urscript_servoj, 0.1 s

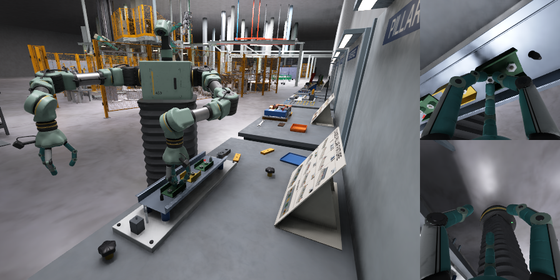R joints 88 50 -101 84 -117 92 -10, 542 -352 135, 0 1 -100, -96 -28 0, 69, tips 0 -42 147, 37 21 147, -37 21 146. L joints 74 19 -85 71 -136 103 -10, 579 108 87, -1 0 -100, 87 -50 -1, 11, tips 0 13 146, 12 -7 146, -12 -7 146. Torso joints 448. Base. Camera 1256 218 492, -94 2 -33, 2 100 1
servoj([1.5293, 0.8770, -1.7632, 1.4681, -2.0480, 1.6003, -0.1711]) # right
rq_move(132) # right
set_thumb([0.000, -0.042, 0.147]) # right
set_index([0.037, 0.021, 0.147]) # right
set_middle([-0.037, 0.021, 0.146]) # right
servoj([1.2903, 0.3326, -1.4789, 1.2365, -2.3775, 1.7937, -0.1802]) # left
rq_move(235) # left
set_thumb([0.000, 0.013, 0.146]) # left
set_index([0.012, -0.007, 0.146]) # left
set_middle([-0.012, -0.007, 0.146]) # left
set_torso([0.448])
set_base([0.000, 0.000, 0.0000])

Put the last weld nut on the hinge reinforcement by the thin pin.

rq_move(131) # right
set_thumb([0.000, -0.043, 0.146]) # right
set_middle([-0.037, 0.022, 0.146]) # right
rq_move(239) # left
set_thumb([0.000, 0.014, 0.146]) # left
set_index([0.013, -0.007, 0.146]) # left
set_middle([-0.013, -0.007, 0.146]) # left
set_base([0.000, 0.000, 0.0002])
